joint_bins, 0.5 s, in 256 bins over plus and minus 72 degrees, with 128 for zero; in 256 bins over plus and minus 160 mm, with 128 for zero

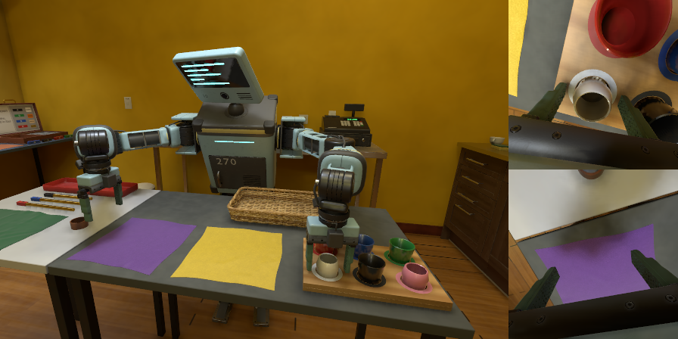R joints 116 49 -74 87 86 -102 -47, 572 -328 97, -1 0 -100, -99 10 1, 110. L joints 121 30 -94 47 -87 88 -160, 678 335 41, 0 0 -100, -6 100 0, 80. Torso joints 352. Base. Camera 1232 221 435, -95 -12 -27, -13 99 1

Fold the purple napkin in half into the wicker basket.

126 128 128 129 127 130 128 255 137 127 130 132 130 138 140 185 128 128 128 128
